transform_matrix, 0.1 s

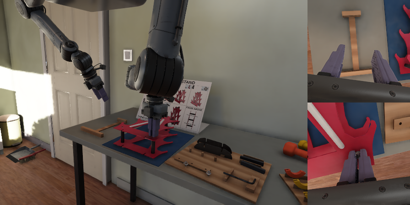R 209 -84 96, -1 -1 -100, -10 -99 1, 9. L 284 287 174, 45 -12 -89, -26 -97 0, 53. Base. Camera -415 -477 400, 82 52 -24, 54 -84 4
right matrix: 0.994 -0.105 -0.007 0.209 -0.105 -0.994 -0.005 -0.084 -0.007 0.006 -1.000 0.096; gripper: 0.009
left matrix: 0.855 -0.261 0.449 0.284 -0.230 -0.965 -0.123 0.287 0.465 0.002 -0.885 0.174; gripper: 0.053
base: 0.000 0.000 0.000

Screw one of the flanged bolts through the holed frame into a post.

right matrix: 0.983 0.183 -0.001 0.211 0.183 -0.983 -0.006 -0.084 -0.002 0.006 -1.000 0.097; gripper: 0.024
left matrix: 0.855 -0.261 0.449 0.285 -0.230 -0.965 -0.123 0.287 0.466 0.002 -0.885 0.174
